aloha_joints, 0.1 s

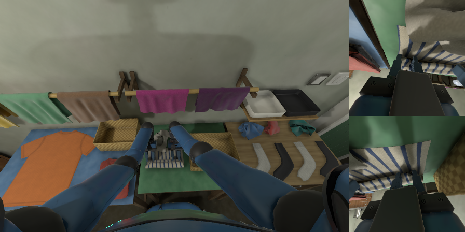R joints -21 38 25 11 -96 19, 443 -31 806, -56 0 -83, 0 -100 0, 30. L joints -9 29 41 5 -105 9, 446 139 806, -56 0 -83, 0 -100 0, 30. Torso joints 765. Base. Head -3 52. Camera 106 -4 1684, 62 -3 -78, -5 -100 0
[-0.156, 0.512, 0.722, 0.090, -1.824, 0.152, 0.32, -0.362, 0.665, 0.444, 0.200, -1.669, 0.329, 0.32, 0.765, 0.000, 0.000, 0.000, -0.053, 0.900]

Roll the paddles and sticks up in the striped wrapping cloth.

[-0.152, 0.504, 0.757, 0.085, -1.824, 0.149, 0.34, -0.355, 0.650, 0.492, 0.188, -1.678, 0.329, 0.34, 0.765, 0.000, 0.000, 0.000, -0.053, 0.900]
